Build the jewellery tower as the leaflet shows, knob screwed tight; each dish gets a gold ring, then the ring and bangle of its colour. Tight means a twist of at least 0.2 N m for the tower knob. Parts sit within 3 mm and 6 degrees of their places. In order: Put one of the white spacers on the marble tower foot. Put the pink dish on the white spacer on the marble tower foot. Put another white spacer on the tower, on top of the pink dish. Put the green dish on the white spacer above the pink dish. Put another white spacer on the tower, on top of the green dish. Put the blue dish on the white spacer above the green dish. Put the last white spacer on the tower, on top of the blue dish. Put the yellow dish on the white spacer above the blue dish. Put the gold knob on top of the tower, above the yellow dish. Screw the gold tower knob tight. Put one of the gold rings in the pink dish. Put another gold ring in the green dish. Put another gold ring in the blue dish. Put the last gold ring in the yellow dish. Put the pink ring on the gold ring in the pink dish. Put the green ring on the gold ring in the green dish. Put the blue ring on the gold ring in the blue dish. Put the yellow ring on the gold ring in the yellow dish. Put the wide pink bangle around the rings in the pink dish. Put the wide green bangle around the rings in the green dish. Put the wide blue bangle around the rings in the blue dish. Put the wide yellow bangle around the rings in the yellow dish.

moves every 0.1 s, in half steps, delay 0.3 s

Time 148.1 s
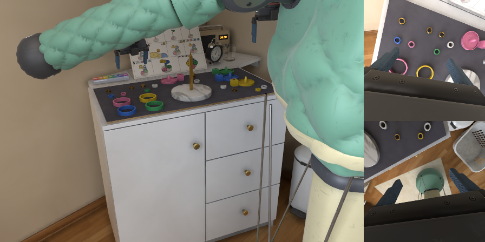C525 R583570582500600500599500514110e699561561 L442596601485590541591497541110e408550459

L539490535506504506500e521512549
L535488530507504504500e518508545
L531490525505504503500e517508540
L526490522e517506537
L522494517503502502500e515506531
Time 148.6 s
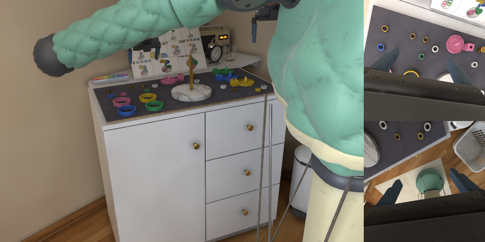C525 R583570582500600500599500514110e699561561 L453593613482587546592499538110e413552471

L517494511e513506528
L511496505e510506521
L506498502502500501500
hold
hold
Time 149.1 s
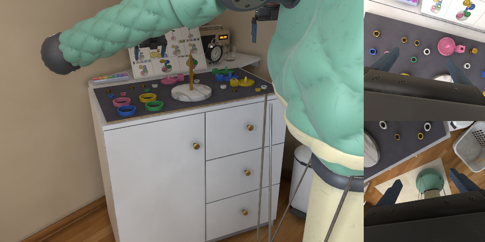C525 R583571582500600500599500514110e699561561 L458592618481585549593500536110e415553477

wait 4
L504498498
hold
hold
R501502498502500501500 L501502498500500500460
R499512502508496503500e507480507 L502516504502500501460
R494528506515490503500e521458511 L504534512503500502460
R487554513529480507500e534446510 L505566525507500504500
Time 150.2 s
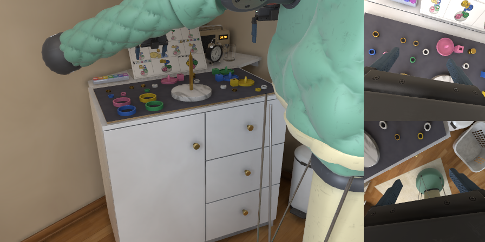C525 R583571582500600500599500514110e699562561 L459591619481585550593500536110e415553477

R481576521541474510500e537470498 L505592537510500507460
R487590532546474513500 L508604539511502505476
R501504498500498500500 L500472488498500499500
hold
hold
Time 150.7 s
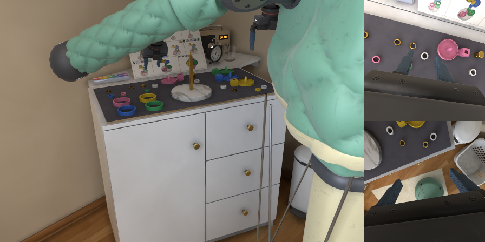C525 R580577584497599513598500522110e704554563 L460606625479582554593501536046e418559479

R502500497
hold
R500504500 L501502498
R503516499e496512502 L501514498e504512512
R504532498e496528502 L502530497e504530512
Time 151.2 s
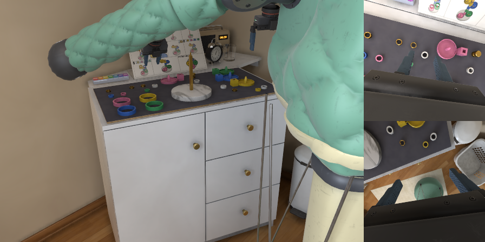C525 R580578584497599513597500523110e704554563 L460600622480583552593500536046e418557478

R504544498e496542502 L504542498e506546513
R501542498e493544503 L503540499e507548512
R501534498e493536503 L501532498e507540512
R501518498 L501516498
hold
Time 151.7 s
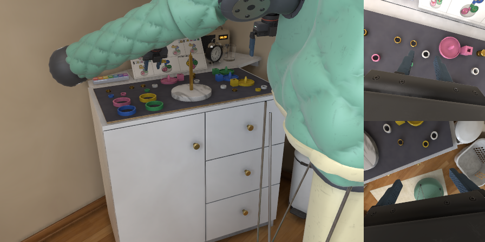C525 R580585584497599513597500523110e704560563 L459607622480583552593500536046e417562478

R502500497
hold
hold
R490512493508500503500e496486509 L505510508502500501500
R475528486514498504500e493478515 L505520518506500502500
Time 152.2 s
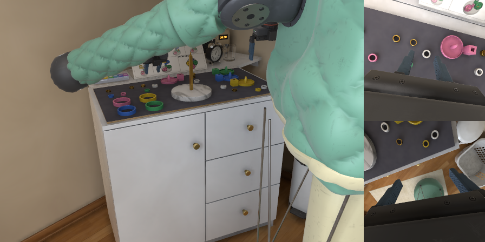C525 R580588584497599513597500523110e704564563 L459610622480583552593500536046e417567478

R461550472520498506500e479498510 L506532528508500503500
R453566458524498506500e467530500 L505536529508500503500
R461580435 L505536522507500504500
R476584415502502501500 L504526512
R494584406489504498500 L502512504
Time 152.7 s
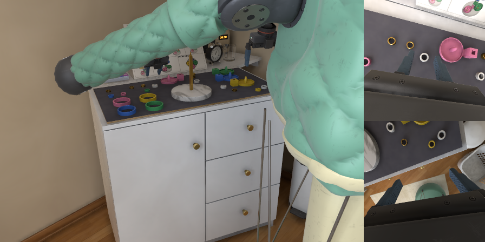C525 R574595580494597523597500524110e702562564 L460615627479581555593500536046e419569480

R500586400483506496500
R507584404481508497500
R515590407481510497500e500566460
R531594422481520497500
R546602439478528498500
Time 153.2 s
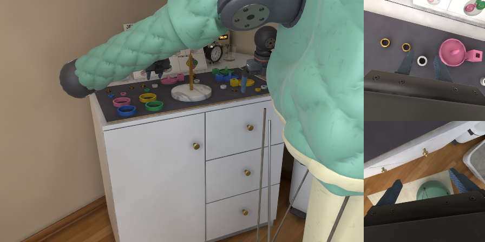C525 R570616558496598520598500521110e697576560 L460620629477579557593501536046e422573482

R560602458479536499500
R568608465480542501500
R570606469480544501500e572542422
R572608470479544503500
R570604469481542504500
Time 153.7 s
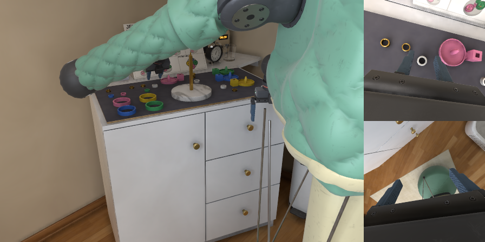C525 R580641542500600503600500498110e704591546 L460620629478579557593501536046e422573482

R564594475484538506500
R550576478487530506500
R532546487492520505500
R516524494
hold
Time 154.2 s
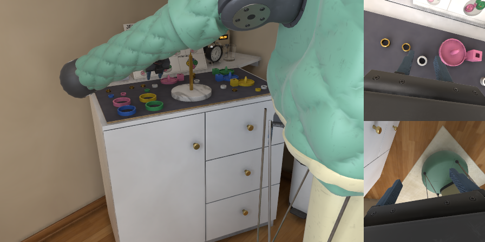C525 R597667535494599486592500462110e723600526 L460619629478579557593501536046e422573482

R501502498500500500500
hold
hold
L504506498503502499500
L503516499
L501532498
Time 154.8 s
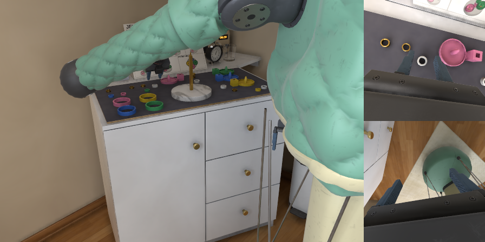C525 R600671534492598484590500456110e727600521 L460620629478579557593501536046e422573482

R501502498 L501540498
L502538497
L502526497500500500478
L501512498
L501506498
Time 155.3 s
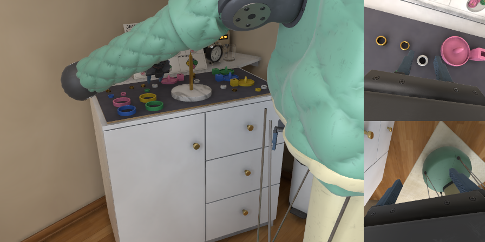C525 R600671534492598484590500456110e727600521 L460625629478579558594500535046e423575481

hold
L501500498500500500497
L501500498
hold
hold
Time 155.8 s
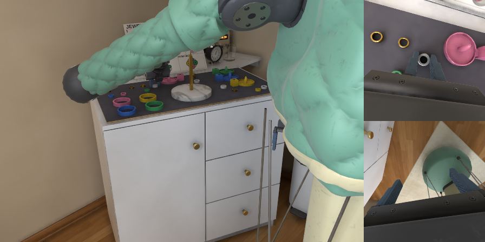C525 R600671534492598484590500456110e727600521 L460629629479579558594500535026e424576481

hold
L504490498
L505476496
L515452488e495482511
L529432478e492476509
L547414468500498500500e492476509
L560404458
L568396451
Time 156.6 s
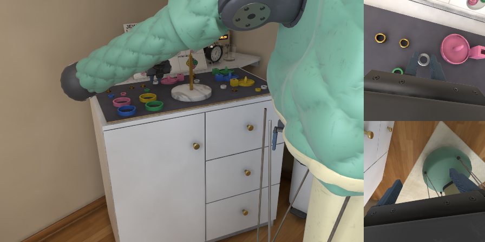C525 R600671534492598484590500456110e727600521 L462622628478579558594500535026e422575481

L572396447497500501500
L575398446
L577404447498498499500e505484529
L581410445e509484534
L586422441e514490538
